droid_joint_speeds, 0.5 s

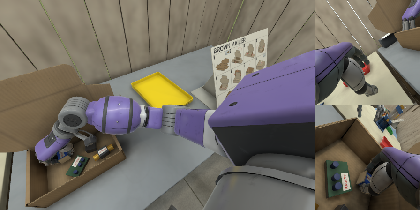R joints 69 18 -50 95 54 -64 -35, 512 59 805, 22 7 -97, 14 99 10, 24, tips 16 25 124, 21 64 125, 5 64 125, -12 63 122. L joints -7 45 21 122 73 -20 -27, 438 319 841, 54 -18 -82, -78 25 -57, 60, tips 15 -9 124, 22 -84 126, 4 -84 125, -13 -85 122. Torso joints 388. Base. Head -46 48. Camera 154 -56 1265, 46 -48 -75, -72 -69 0

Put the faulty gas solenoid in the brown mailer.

[-0.01, 0.00, 0.00, 0.00, 0.00, 0.01, 0.00, 0.88, -0.002, -0.064, 0.022, 0.001, 0.038, 0.013, 0.000, 0.022, 0.008, -0.001, 0.009, 0.002, 0.00, 0.00, 0.00, 0.00, 0.00, 0.00, 0.00, 0.37, 0.000, 0.000, 0.000, 0.000, 0.000, 0.000, 0.000, 0.000, 0.000, 0.000, 0.000, 0.000, 0.000, 0.000, 0.000, 0.000, 0.00, 0.00]
